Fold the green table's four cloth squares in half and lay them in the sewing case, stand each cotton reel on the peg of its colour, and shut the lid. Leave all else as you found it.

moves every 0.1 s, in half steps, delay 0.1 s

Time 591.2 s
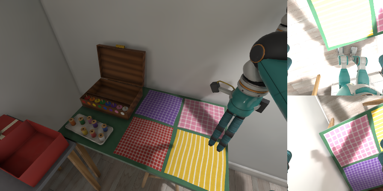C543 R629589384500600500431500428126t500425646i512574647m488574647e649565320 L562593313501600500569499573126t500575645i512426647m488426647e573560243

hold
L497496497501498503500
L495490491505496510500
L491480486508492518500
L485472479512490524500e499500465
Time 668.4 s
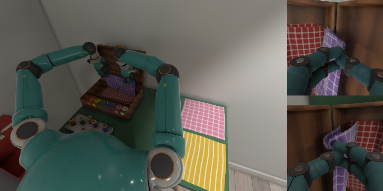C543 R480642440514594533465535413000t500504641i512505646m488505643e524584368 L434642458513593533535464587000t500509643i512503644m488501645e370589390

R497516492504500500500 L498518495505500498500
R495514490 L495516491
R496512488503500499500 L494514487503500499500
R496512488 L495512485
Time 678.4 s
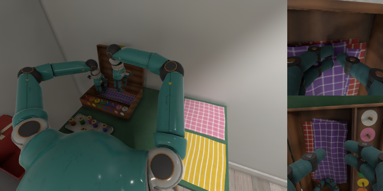C543 R470636415504599509463510408027t500477645i512522647m488521647e528579366 L427669448508598519537479591004t500511646i512490647m488491647e366598391

L500506500
L500508500
L500508500
L500500500m500499500
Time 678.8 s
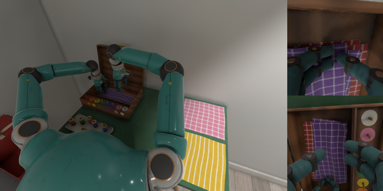C543 R470636415504599509463510408027t500477645i512522647m488521647e528579366 L427671448508598519537479591003t500511646i512490647m488491646e366598391

hold
hold
L500500500m500498501
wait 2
L501500503
L503500503
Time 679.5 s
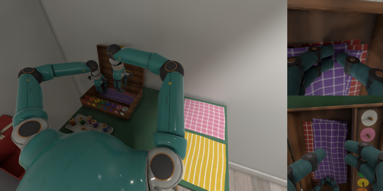C543 R470636415504599509463510408027t500477645i512522647m488521647e528579366 L427670448508598519537479591004t500511646i512490646m488490647e366598391

L504500506
L505500509
L507500509
L507500509
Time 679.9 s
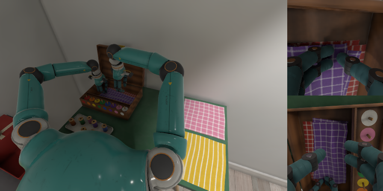C543 R470636415504599509463510408027t500477645i512522647m488521647e528579366 L428670450508598519537479591004t500511646i512490647m488489647e367598392

L505500509502500501500
L505500509
L505500509
hold
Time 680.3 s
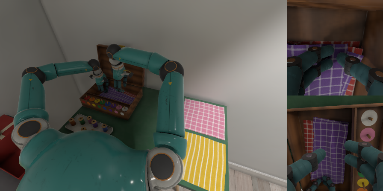C543 R470636415504599509463510408027t500477645i512522647m488521647e528579366 L429670452508598520537479590004t500511646i512490647m488489647e370599393

L501500503
Lm500500499
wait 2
L499502497
L497502497m500501500
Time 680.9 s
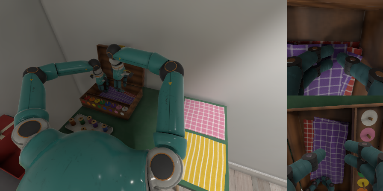C543 R470636415504599509463510408027t500477645i512522647m488521647e528579366 L430670452508598520537479590004t500511646i512490647m488489646e370599393

L496502494498498499500
L495502491
L495502491
L493502491
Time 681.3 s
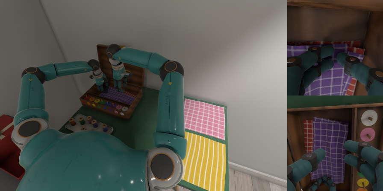C543 R470636415504599509463510408027t500477645i512522647m488521647e528579366 L429671451508598519536479591003t500511646i512490646m488491646e368599392

L493500491m500499501
L495500491
L496500494
L496502494
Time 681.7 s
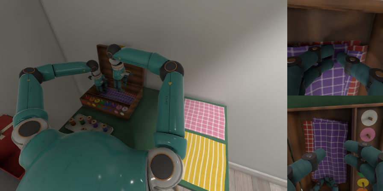C543 R470636415504599509463510408027t500477645i512522647m488521647e528579366 L428671449508598519536479591003t500511646i512491646m488491646e367599391

Lm500498501
hold
hold
L500490500t500508500i500490500m500489501
L500478500t500513500i500483500m500481501
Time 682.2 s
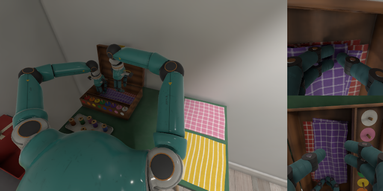C543 R470636415504599509463510408027t500477645i512522647m488521647e528579366 L427671448508598519536479591003t500511646i512491646m488491646e366598391

L501462498499502502500t500512500i500486500m500483500
L500454496i500493500m500493499
L499450491497500501500m500500499
L500450489495500502500m500502500
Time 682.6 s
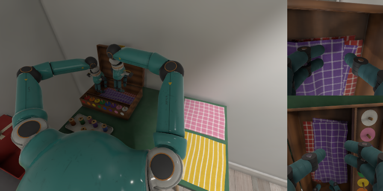C543 R470636415504599509463510408027t500477645i512522647m488521647e528579366 L427662448507598518537480591031t500524646i512476646m488475647e366595390

L501450487495500502500
L501452487495500502500i500501500
L496454483495500502500
L495456479495500502500e495476490
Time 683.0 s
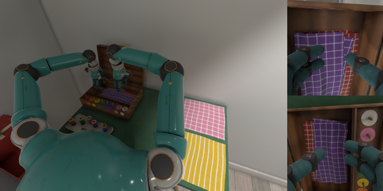C543 R470636415504599509463510408027t500477645i512522647m488521647e528579366 L427652445506599515537484591031t500524646i512476646m488476647e366591389

L494458476495500502500
L493458474495500502500
L493458474495500502500
L493460474495500502500
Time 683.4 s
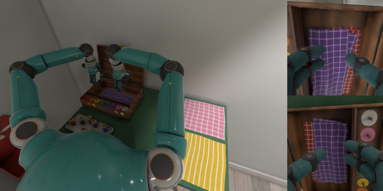C543 R470636415504599509463510408027t500477645i512522647m488521647e528579366 L426643440505599512538487592031t500524646i512477646m488476647e365587387

L495468479495500502500
L496476483
L498488493497500501500
L499496497
